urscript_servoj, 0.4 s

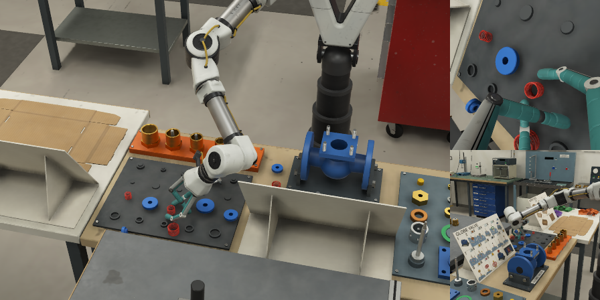R joints 74 30 -101 67 57 -94 -40, 662 -410 24, -5 -61 -79, 8 78 -62, 61, tips 0 54 154, 26 12 201, -25 14 200. Torso joints 387. Base. Camera 2001 115 1445, -74 -19 -65, -24 97 -2
servoj([1.2858, 0.5295, -1.7628, 1.1626, 0.9883, -1.6432, -0.7027])
rq_move(165)
set_thumb([0.000, 0.054, 0.154])
set_index([0.026, 0.012, 0.201])
set_middle([-0.025, 0.014, 0.200])
set_torso([0.387])
set_base([0.000, 0.000, 0.0000])

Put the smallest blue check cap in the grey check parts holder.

servoj([1.2919, 0.5345, -1.7597, 1.1715, 0.9904, -1.6507, -0.7048])
rq_move(166)
set_thumb([0.000, 0.053, 0.154])
set_index([0.024, 0.014, 0.200])
